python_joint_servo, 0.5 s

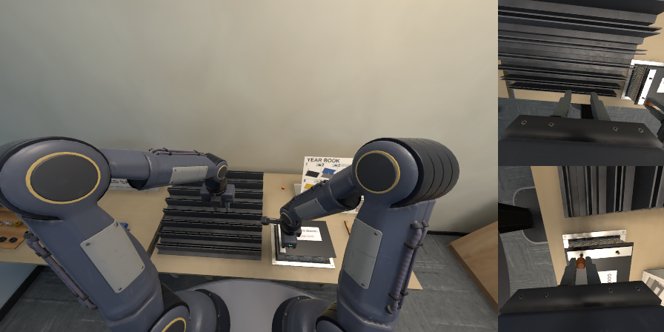R joints -30 36 -15 130 -27 24 132, 326 -122 910, 0 0 -100, 100 0 0, 17. L joints -24 23 -7 113 -21 53 31, 393 130 1026, 0 0 -100, 0 -100 0, 36. Torso joints 577. Base. Camera 54 5 1594, 71 4 -70, 5 -100 0
right.servo_j([-0.515, 0.624, -0.269, 2.264, -0.466, 0.417, 2.300])
right.gripper.move(0.017)
left.servo_j([-0.415, 0.397, -0.118, 1.968, -0.363, 0.920, 0.546])
left.gripper.move(0.036)
torso.move(0.577)
base.move(0.000, 0.000, 0.000)

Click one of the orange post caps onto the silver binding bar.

right.servo_j([-0.510, 0.657, -0.276, 2.257, -0.470, 0.388, 2.302])
right.gripper.move(0.000)
left.servo_j([-0.416, 0.400, -0.118, 1.967, -0.363, 0.918, 0.548])
